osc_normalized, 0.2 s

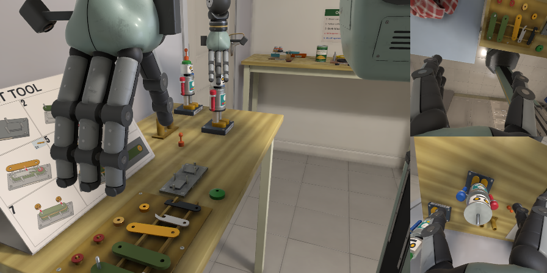R 474 -333 1047, 0 1 -100, -28 96 0, 126, tips 0 -74 145, 23 102 130, 0 73 147, -23 102 130. L 357 431 1147, 0 0 -100, 0 -100 0, 126, tips 0 76 145, 23 -74 147, 0 -74 147, -23 -74 147. Base. Camera 201 685 1269, 28 -88 -39, -96 -30 -1

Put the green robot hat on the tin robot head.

[0.001, -0.001, 0.089, 0.000, 0.000, 0.000, -0.88, 0.000, 0.042, 0.005, 0.000, 0.000, 0.000, 0.000, -0.056, 0.002, 0.000, 0.000, 0.000, 0.000, 0.000, 0.000, 0.000, 0.000, 0.000, -1.00, 0.000, 0.000, 0.000, 0.000, 0.000, 0.000, 0.000, 0.000, 0.000, 0.000, 0.000, 0.000, 0.000, 0.000, 0.000]
